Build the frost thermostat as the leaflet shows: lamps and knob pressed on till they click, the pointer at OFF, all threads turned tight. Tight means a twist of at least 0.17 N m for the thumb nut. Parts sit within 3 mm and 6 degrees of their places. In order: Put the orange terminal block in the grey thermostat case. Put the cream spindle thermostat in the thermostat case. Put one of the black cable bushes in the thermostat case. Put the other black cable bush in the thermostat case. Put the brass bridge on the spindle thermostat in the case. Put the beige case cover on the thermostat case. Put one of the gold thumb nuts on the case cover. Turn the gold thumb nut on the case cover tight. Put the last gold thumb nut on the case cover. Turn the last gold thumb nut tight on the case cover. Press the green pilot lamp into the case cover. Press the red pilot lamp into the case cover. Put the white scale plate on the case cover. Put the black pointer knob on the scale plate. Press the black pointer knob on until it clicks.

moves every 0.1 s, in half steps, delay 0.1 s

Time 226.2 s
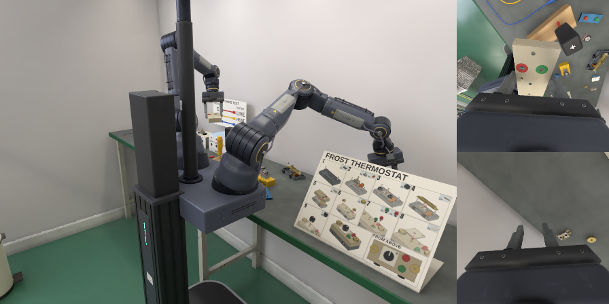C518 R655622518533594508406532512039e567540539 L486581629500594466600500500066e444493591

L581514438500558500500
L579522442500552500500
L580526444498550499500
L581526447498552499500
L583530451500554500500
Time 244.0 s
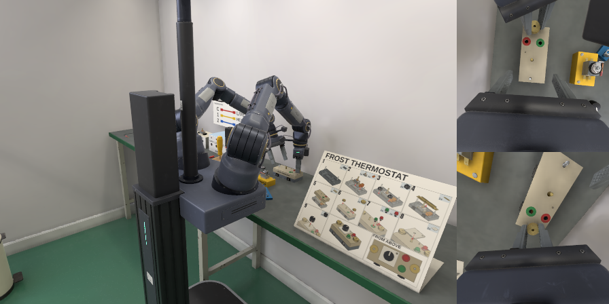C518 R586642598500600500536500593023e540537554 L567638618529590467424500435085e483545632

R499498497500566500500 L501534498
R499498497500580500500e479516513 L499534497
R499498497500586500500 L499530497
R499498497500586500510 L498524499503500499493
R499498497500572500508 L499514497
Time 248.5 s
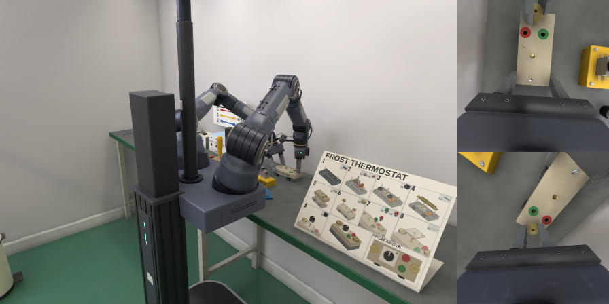C518 R586642598500600501538500593023e553534546 L567648618528590467423500436066e485552633

R498498499500600500500
R498498499500602500500
R498498496500602500500
R498498496500602500500
R498498499500602500500e470514520
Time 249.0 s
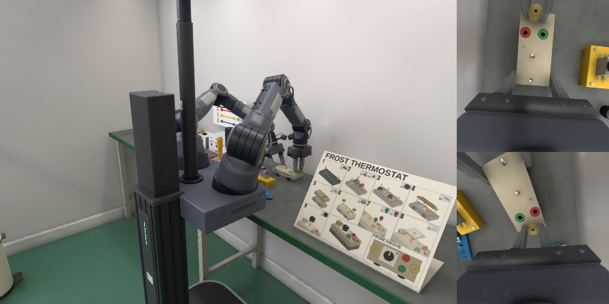C518 R586643597500600500598500522023e545535551 L567648618528590466423500436066e485552633

R498498499500602500500
R498498499500600500500
R498500499502602501500
R498498499502602501500e477518517
R498498499500600500510
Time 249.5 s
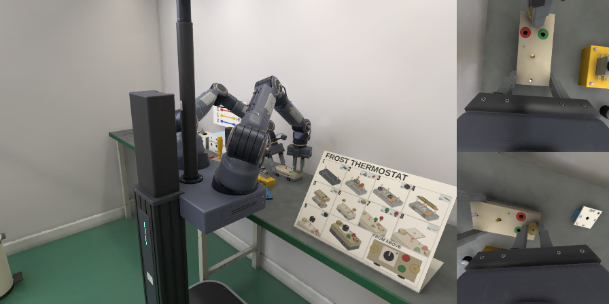C518 R586643597500600500573500432023e538538555 L567648618528590466423500436066e485552633

R498498499500582500508
R498498499502560501500
R498498499502534501500
R499500497500512500500
hold
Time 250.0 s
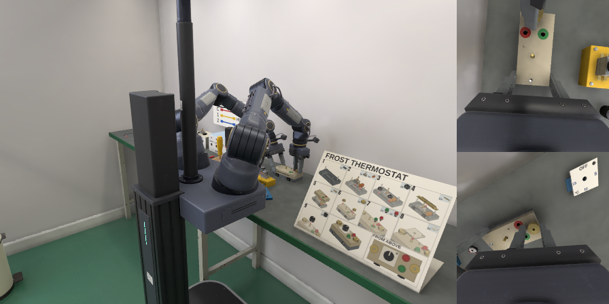C518 R586643598500600500533500406031e535540557 L567648618528590466423500436066e485552633

hold
R502498497
hold
hold
hold
R499498497500476500500
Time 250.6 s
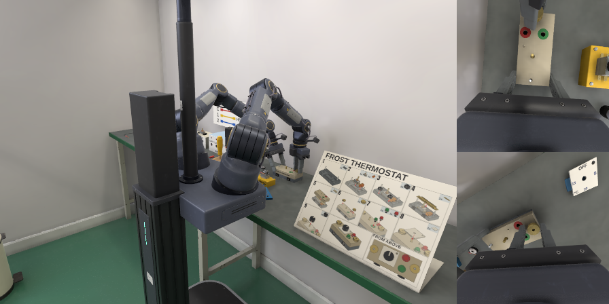C518 R586643598500600500534500406031e535540557 L567648618528590466423500436066e485552633

R499498497500448500500
R499498497500424500500e516494493
R499498497500408500500
R499498497500400500500
R500498496501398498500
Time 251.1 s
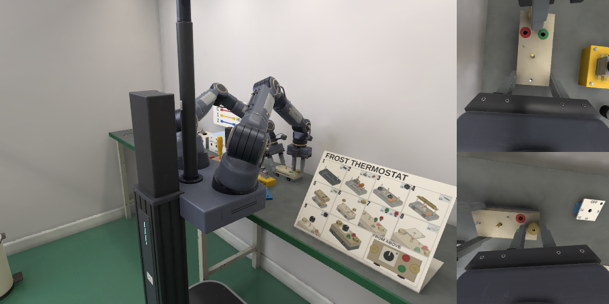C518 R586642598500600500588500452031e540537554 L567648618528590466423500436066e485552633

R499500497500398500500e523494488
R501498498500400500500
R499498497500396500500
R500498496500398500500
R501498498500398500500e526500487
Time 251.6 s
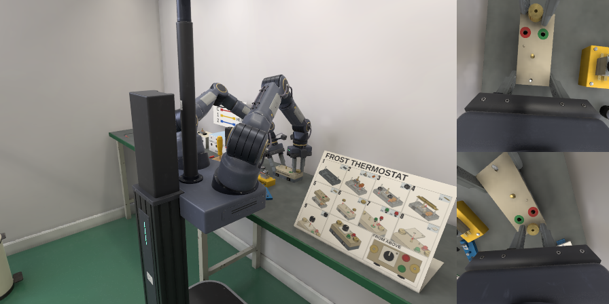C518 R586643598500600500589500545031e547535550 L567648618528590466423500436066e485552633

R501498498500398500500
R499498497500400500500
R499498497503398499493
R499500497503400499500
R499498497500404500500e525506489
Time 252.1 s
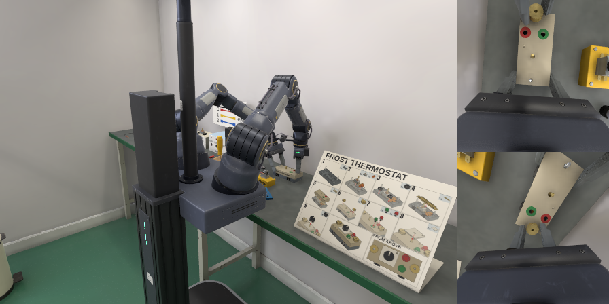C518 R586643598500600501513499599030e555534545 L567648618528590466423500436066e485552633

R500498500500416500500
R500498500500442500493
R500498500500490500500
R498498499500538500493
R498498499501572498504
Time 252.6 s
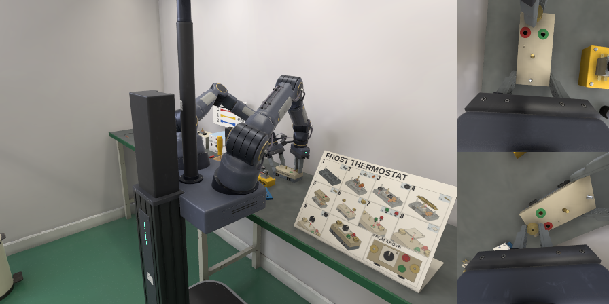C518 R586643598500600500483500599023e557534544 L567648618528590467424500436066e485552633

R498498499500594500500
R498498499500600500500e470504520
R498498499500604500500
R497498498500602500500
R497498498500602500500
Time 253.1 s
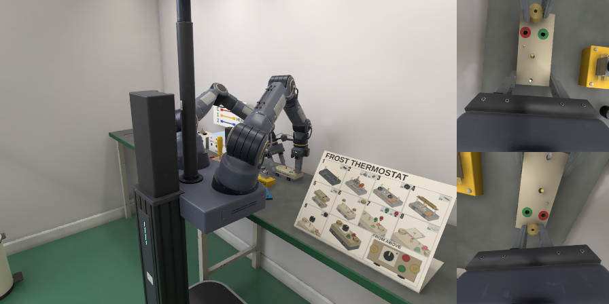C518 R586643598500600500570500571023e550534548 L567648618528590466423500436066e485552633

R497498498500600500500e470510520
R498498499500602500500
R498498499500604500500
R499498497500600500500
R498498496500602500504e472514516
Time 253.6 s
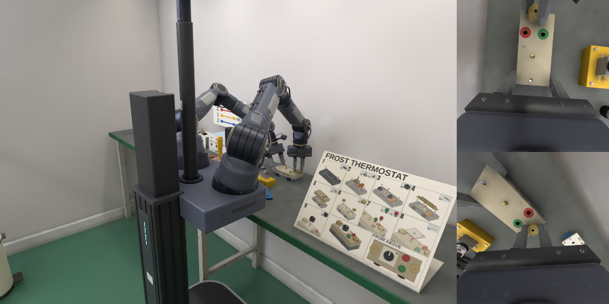C518 R586643598500600500599500484022e542536553 L567648618528590466423500436066e485552633

R498498496500604500500
R497498498500600500500
R498498499500598500510
R498498499500584500509e480518514
R498498499500562500500
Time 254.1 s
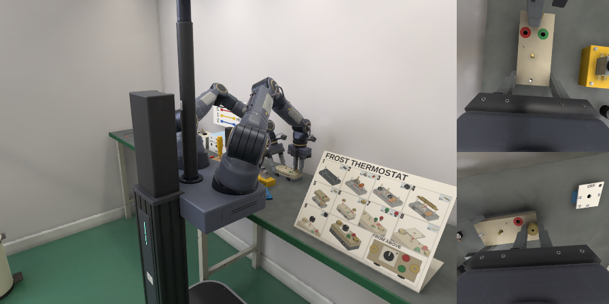C518 R586643598500600500547500412028e536540556 L567648618528590466423500436066e485552633

R498500499500534500500
hold
hold
hold
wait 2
R500498496500476500500
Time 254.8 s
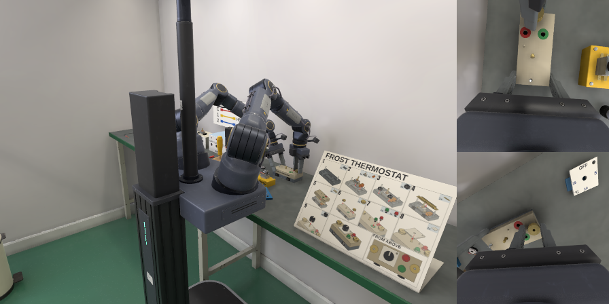C518 R586643598500600500534500406031e535541557 L567648618528590466423500436066e485552633

R500498496500450500500
R501498498503426499500
R499498497502408501500e520492489
R500498496500400500500
R499498497500398500500
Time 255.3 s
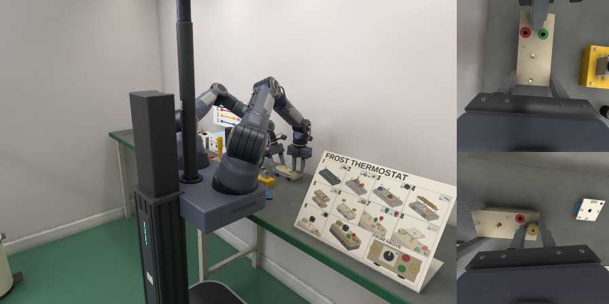C518 R586643598500600500588500453031e539538554 L567648618528590466423500436066e485552633

R499498497500400500500
R501498498501398498500
R501498498501398498500e525496489
R499498497500398500500
R499498497500398500500
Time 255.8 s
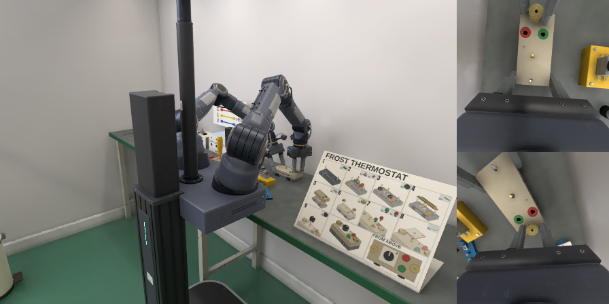C518 R586643598500600500589500545031e547535550 L567648618528590466423500436066e485552633

R499498497500398500500
R499498497500398500500
R501498498500398500493e523502488
R501500498500400500500
R498500499500402500500
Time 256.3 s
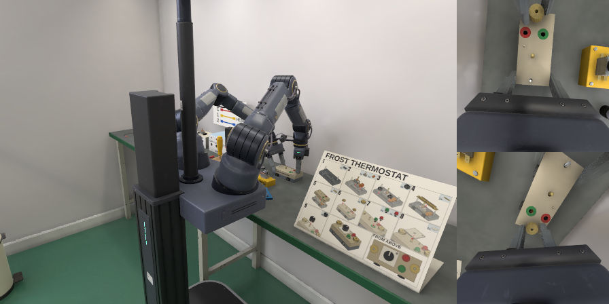C518 R586643598500600500514500599031e554534546 L567648618528590466423500436066e485552633

R498498499503416499500
R499496497503444499500
R498496499500490500493
R498498499500538500500
R499498497500574500493
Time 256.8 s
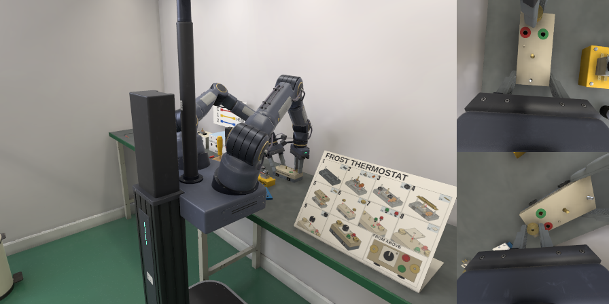C518 R586643598500600500484500599024e557534544 L567648618528590466424500436066e485552633

R499498497500594500504e473504519
R499498497500600500500
R499498497500600500500
R499498497500604500500
R497498498500602500500e470508520
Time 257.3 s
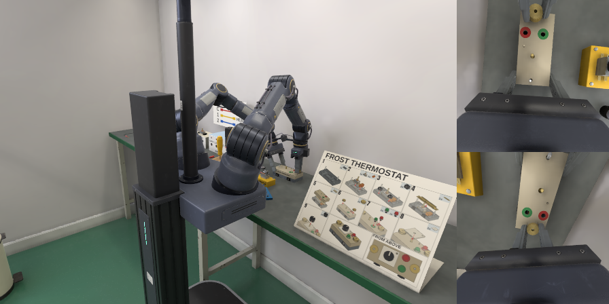C518 R586643598500600500569500572024e550534548 L567648618528590467424500436066e485552633

R497498498500602500500
R497498498502602501500
R498498499502600501500e474514517
R498498499500600500500
R498498499500602500500
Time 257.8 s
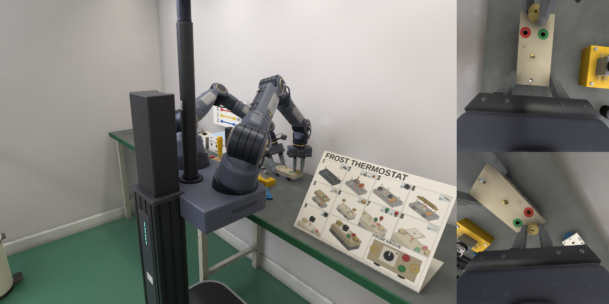C518 R586643598501600500599499484024e541537553 L567648618528590466423500436066e485552633

R498498499502604501500
R498498499502604501500
R498498499502600501510e479518516
R498498499500584500508
R498498499500560500500
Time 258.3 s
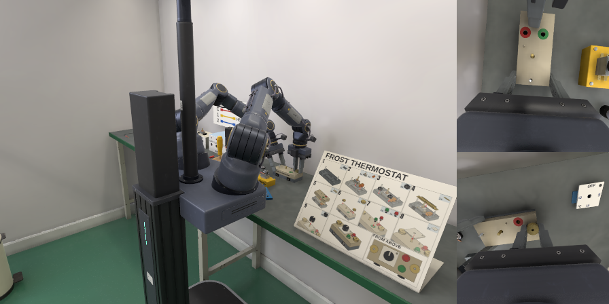C518 R586643598500600500548500412028e535540557 L567648618528590466423500436066e485552633

R499498497502534501500
hold
hold
hold
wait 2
R499498497500476500500
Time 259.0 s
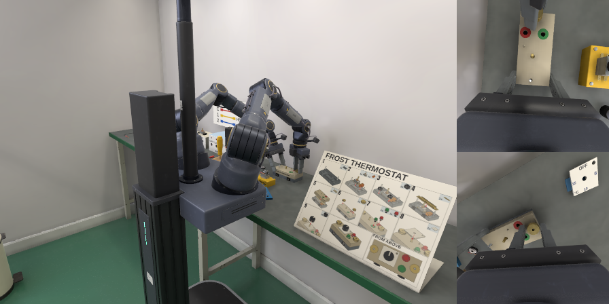C518 R586643598500600500534500406032e535540557 L567648618528590466423500436066e485552633

R499498497500450500500
R501498498500426500500e515498495
R499500497500408500500
R499500497500400500500
R500498496501398498500
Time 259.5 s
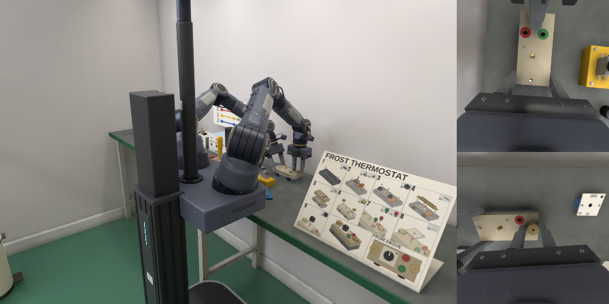C518 R586643598500600500583500444032e540538554 L567648618528590466423500436066e485552633

R499498497501398498500
R499498497500398500500
R501498498500398500500e526498487
R501498498500398500500
R499498497500398500500
